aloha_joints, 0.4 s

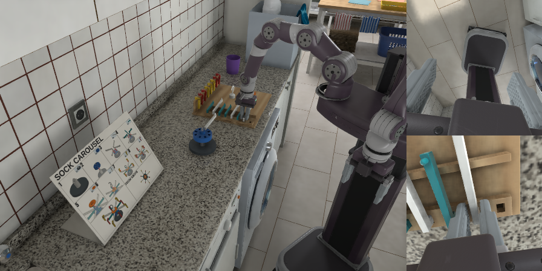R joints 80 57 25 81 1 17 69, 134 -589 40, 0 0 -100, -50 86 0, 17. L joints -6 14 17 117 0 32 5, 383 156 280, 0 0 -100, 0 -100 0, 94. Torso joints 919. Base. Camera 1162 421 971, -48 -64 -59, -80 60 0
[-0.097, 0.242, 0.304, 2.033, 0.001, 0.562, 0.096, 1.00, 1.391, 0.998, 0.443, 1.412, 0.015, 0.289, 1.209, 0.18, 0.919, 0.000, 0.000, 0.000]

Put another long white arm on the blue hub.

[-0.097, 0.242, 0.304, 2.033, 0.000, 0.562, 0.097, 1.00, 1.391, 0.999, 0.442, 1.411, 0.012, 0.291, 1.212, 0.00, 0.919, 0.000, 0.000, 0.000]
